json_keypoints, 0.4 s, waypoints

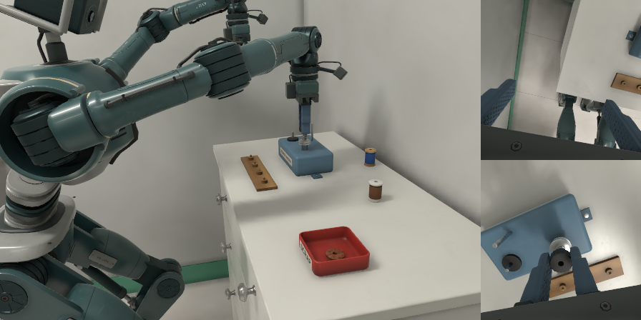R 574 -32 114, -1 0 -100, -19 -98 1, 24. L 481 280 245, 0 0 -100, 0 -100 0, 110. Base. Camera 259 -879 371, 16 92 -35, 98 -19 -7
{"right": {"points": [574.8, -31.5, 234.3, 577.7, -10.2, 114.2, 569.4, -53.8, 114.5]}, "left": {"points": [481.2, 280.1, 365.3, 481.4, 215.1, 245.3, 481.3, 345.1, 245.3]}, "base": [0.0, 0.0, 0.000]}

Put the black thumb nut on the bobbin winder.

{"right": {"points": [575.4, -30.8, 232.4, 583.1, -26.7, 112.3, 565.7, -36.5, 112.5]}, "left": {"points": [481.9, 280.1, 364.8, 481.9, 215.1, 244.8, 481.8, 345.1, 244.8]}, "base": [0.0, 0.1, 0.000]}
